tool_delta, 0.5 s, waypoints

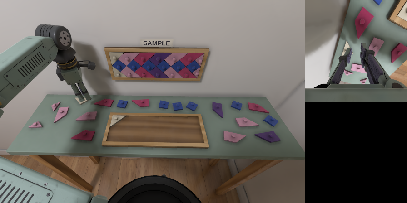R -294 439 444, 1 100 2, 37 2 -93, 25. Base. Camera 510, 0 74 67, 100 0 0

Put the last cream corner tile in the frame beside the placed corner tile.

R474462522501500506500 B500500500
